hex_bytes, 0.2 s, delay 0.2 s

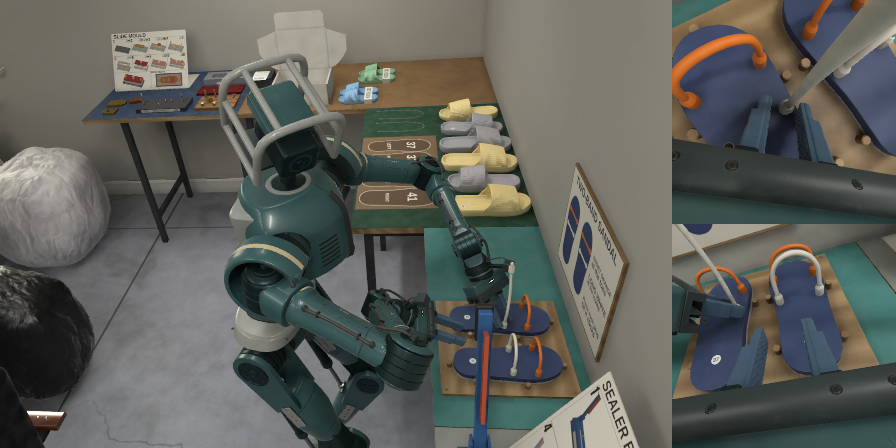R 201 992 870, 90 42 -9, -10 1 -99, 36. L 326 1042 951, 37 79 -49, -78 -2 -63, 26. Base. Camera 1088, -5 60 80, 100 9 0

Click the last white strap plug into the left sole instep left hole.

8717927D69237E5980AD07F87F07CD800800800B95800800800
